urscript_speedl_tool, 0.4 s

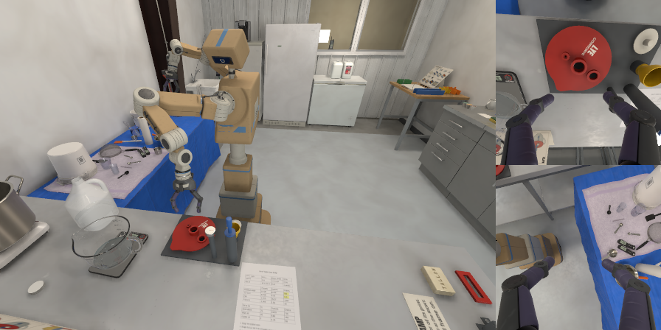R -534 380 1448, -17 92 -35, -89 0 45, 75, tips 0 -46 146, 0 45 147. L -262 640 621, 1 97 -24, 100 -2 -7, 78, tips 0 47 146, 0 -47 147. Base. Camera 807, -1 56 83, 100 1 0

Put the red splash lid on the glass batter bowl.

speedl(in_tool([0.000, 0.001, 0.000, 0.00, 0.00, 0.00]), a=5) # right
rq_move(105) # right
set_thumb([0.000, 0.000, 0.000]) # right
set_index([0.000, 0.000, 0.000]) # right
speedl(in_tool([0.054, 0.007, 0.150, 0.03, -0.18, -0.08]), a=5) # left
rq_move(97) # left
set_thumb([0.000, 0.000, 0.000]) # left
set_index([0.000, 0.000, 0.000]) # left
set_base([0.000, 0.000, 0.000])
